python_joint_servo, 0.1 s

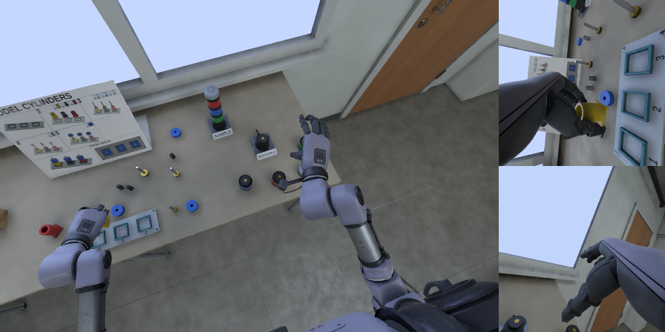R joints -19 14 140 148 50 -125, 456 -266 1124, 72 -12 -68, 57 -46 68, 96, tips 15 -12 123, 26 105 124, 5 106 125, -16 106 122, -40 102 103. L joints -13 29 108 18 -44 -36, 466 436 957, 36 46 -81, -80 60 -1, 31, tips 15 -22 124, 22 -69 125, 5 -67 125, -12 -43 56, -28 -40 51. Torso joints 598. Base. Camera 213 -19 1685, 34 -12 -93, -34 -94 0
right.servo_j([-0.330, 0.247, 2.445, 2.590, 0.875, -2.181])
right.gripper.move(0.096)
right.move_thumb(0.015, -0.012, 0.123)
right.move_index(0.026, 0.105, 0.124)
right.move_middle(0.005, 0.106, 0.125)
right.move_ring(-0.016, 0.106, 0.122)
right.move_little(-0.040, 0.102, 0.103)
left.servo_j([-0.221, 0.509, 1.891, 0.316, -0.775, -0.636])
left.gripper.move(0.031)
left.move_thumb(0.015, -0.022, 0.124)
left.move_index(0.022, -0.069, 0.125)
left.move_middle(0.005, -0.067, 0.125)
left.move_ring(-0.012, -0.043, 0.056)
left.move_little(-0.028, -0.040, 0.051)
torso.move(0.598)
base.move(0.000, 0.000, 0.000)

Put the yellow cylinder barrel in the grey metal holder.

right.servo_j([-0.330, 0.244, 2.445, 2.586, 0.874, -2.183])
left.servo_j([-0.297, 0.568, 1.825, 0.197, -0.663, -0.427])
left.gripper.move(0.016)
left.move_thumb(0.016, -0.039, 0.121)
left.move_index(0.021, -0.058, 0.122)
left.move_middle(0.005, -0.060, 0.123)
left.move_little(-0.027, -0.040, 0.051)
